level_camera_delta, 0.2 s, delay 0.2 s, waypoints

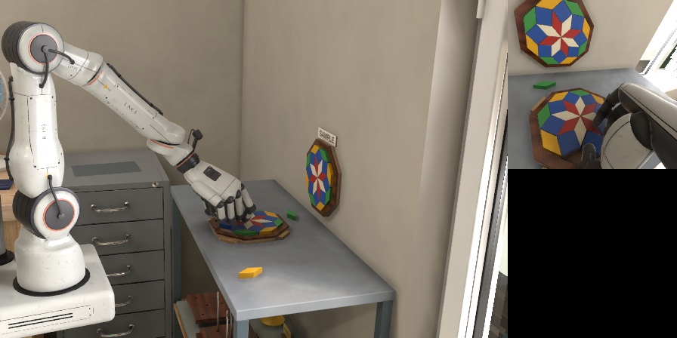R -47 590 1493, 16 94 29, 88 -1 -47, 21, tips 24 37 154, 24 96 157, 9 62 101, -14 58 89, -31 56 80. Base. Camera 618, 1 28 96, 100 -3 0

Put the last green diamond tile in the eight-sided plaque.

R555492538500509500503t500498500i499502500m500499504r500500504l501500503 B500500500
